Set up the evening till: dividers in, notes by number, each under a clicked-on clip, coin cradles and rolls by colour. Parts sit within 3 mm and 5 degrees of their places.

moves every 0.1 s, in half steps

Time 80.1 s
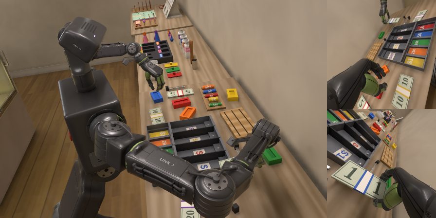C532 R560684446514599500496500600059t514511625i524585625m507585625r490543556l478542550e514632360 L470666565500600500413500549016t515469624i524437625m506437625r490459566l479461560e376617580

R399486545501494485500
R399484545503494486500
R398486543503494486500
R404488541502494487500e506494504
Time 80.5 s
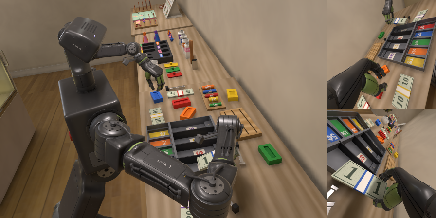C532 R541682454525597502492500600059t514511625i524585625m507585625r490543556l478542550e511631357 L470667565500600500413500549016t515469624i524437625m506437625r490459566l479461560e376617580

R414488537502494489500e512496515
R436490529501496491500t506549483e512506517
R457492517501496496500
R477494508501498497500
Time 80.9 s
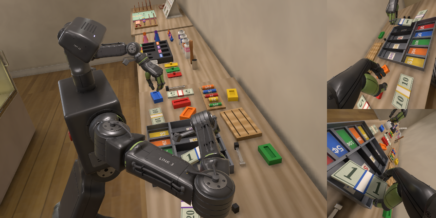C532 R525680462533594504488500599059t515511625i524585625m507585625r490543556l478542550e514632360 L470667565500600500413500549016t515469624i524437625m506437625r490459566l479461560e376618580

hold
hold
hold
hold
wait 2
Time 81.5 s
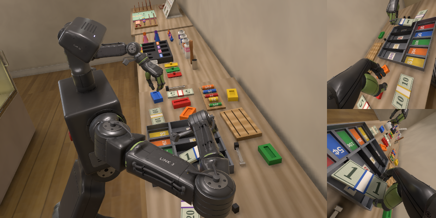C532 R524679462534594504488500599059t515511624i524585625m507585625r490543556l478542550e514632361 L470667565500600500413500549016t515469624i524437625m506437625r490459566l479461560e376618580

hold
R499510496499502503500
R499524496499504504500
R497538499500504506500
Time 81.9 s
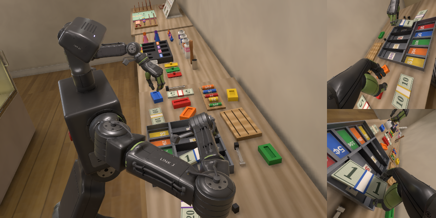C532 R524683462532595503490500599059t515511624i524585625m507585625r490543556l478542550e514633361 L470667565500600500413500549016t515469624i524437625m506437625r490459566l479461560e376617580

R497544499500504506500
R497548499
R497544497501500502500
R497534497
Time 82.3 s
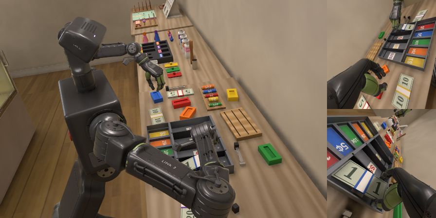C532 R524693462529596503491500600059t515511624i524585625m507585625r490543556l478542550e513638361 L470667565500600500413500549016t515469624i524437625m506437625r490459566l479461560e376617580

R499524496t504538491i498476497m499482497
R499510498t501514499i499492500m500494500
Rt500499500i500501500m500501500
R497498499t500497500i500503500m500503500
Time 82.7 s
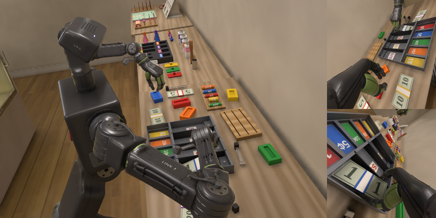C532 R524696462529596503491499600062t515509625i524585625m506586625r490543556l478542550e513639361 L470667565500600500413500549016t515469624i524437625m506437625r490459566l479461560e376617580

Rt500496500i500505500m500505500
Rt500487499i500513500m500513500r500498503l500498504
Rt500490499i500509500m500509500r500499503l500499503
Rt500496500i500502500m500502500r500498506l501498506
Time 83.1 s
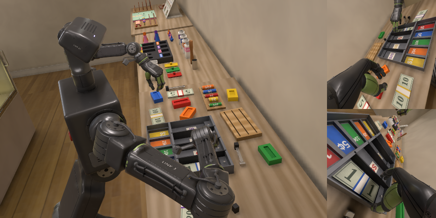C532 R523696462529596503491499600085t515498624i524597626m506597625r490542559l478541553e513639361 L470667565500600500413500549016t515469624i524437625m506437625r490459566l479461560e376617580

Rt500502500i500495500m500495500r500499503l500499503
Ri500496500l500500502
Rt500502500m500498500r500500502l500500502
hold
Rr500500502
Rr500500502l501500502
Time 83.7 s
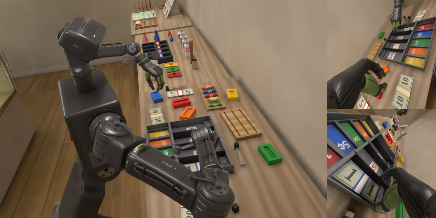C532 R523696462529596503491499600077t515501624i524592626m506592625r490541563l478540558e513639361 L470667565500600500413500549016t515469624i524437625m506437625r490459566l479461560e376617580

Rr500500502
hold
Rr500499501
R499496498i500501500m500501500r500499501l500499500
R499484498
R499466496
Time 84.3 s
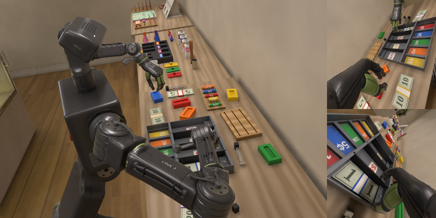C532 R523694462529596503491500600078t515501624i524593626m506593625r490540566l479539559e513639361 L470667565500600500413500549016t515469624i524437625m506437625r490459566l479461560e376618580

R495446493500496500500
R492438490499488503500
R487458481499478504500
R482486473498468507500
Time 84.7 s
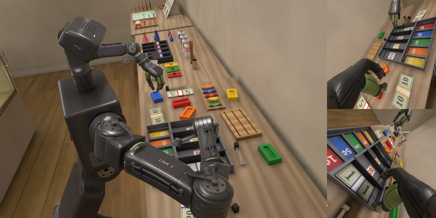C532 R521684459527596506479500598078t515501624i524593626m506593625r490540566l479539559e512633359 L470667565500600500413500549016t515469624i524437625m506437625r490459566l479461560e376617580

R479502471498464507500t500499500
R481506471498466507500
R481506471496466508500
R479506471496464508500
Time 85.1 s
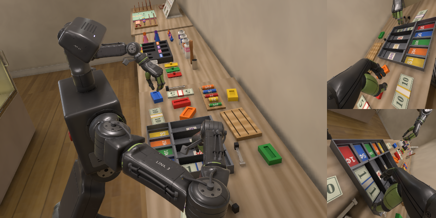C532 R517686454519598510454500589078t515500624i524593626m506593625r490540566l479539559e509632355 L470667565500600500413500549016t515469624i524437625m506437625r490459566l479461560e376617580

R479504471496464508500e497496497
R479504471496464506500e500494500
R480504473496464506500
R480506473494464506500
